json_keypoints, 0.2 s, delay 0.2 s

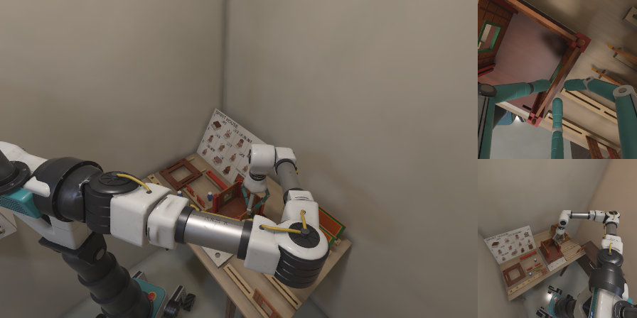R 369 -458 224, 4 1 -100, -52 -86 -3, 22, tips 0 -18 199, 14 9 199, -15 9 199. Base. Camera -206 -522 1037, 70 16 -69, 29 -96 7
{"arm": {"points": [364.0, -459.4, 344.1, 379.9, -440.2, 224.9, 358.4, -475.8, 223.6], "thumb": [0.0, -17.7, 199.1], "index": [14.4, 8.7, 199.0], "middle": [-14.7, 8.7, 199.1]}, "base": [0.0, 0.0, 0.000]}

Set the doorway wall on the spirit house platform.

{"arm": {"points": [338.5, -474.0, 352.5, 358.4, -453.2, 233.3, 326.3, -491.7, 231.8], "thumb": [0.0, -21.7, 199.1], "index": [18.4, 10.7, 199.0], "middle": [-18.7, 10.7, 199.1]}, "base": [-0.1, -0.1, 0.000]}
